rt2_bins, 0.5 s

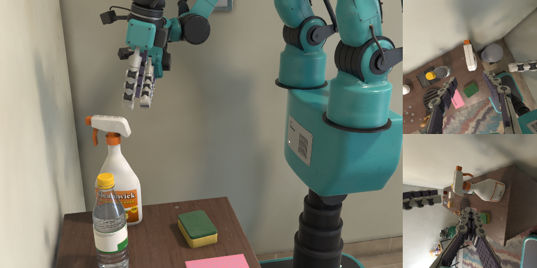R 568 97 264, 23 82 -52, -12 -50 -85, 0. L 603 228 325, 22 -6 -97, -26 -96 0, 64. Camera 632 1130 616, -18 -90 -39, -98 19 0

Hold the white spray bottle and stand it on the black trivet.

0 130 130 127 140 125 125 255 139 122 126 127 125 125 115
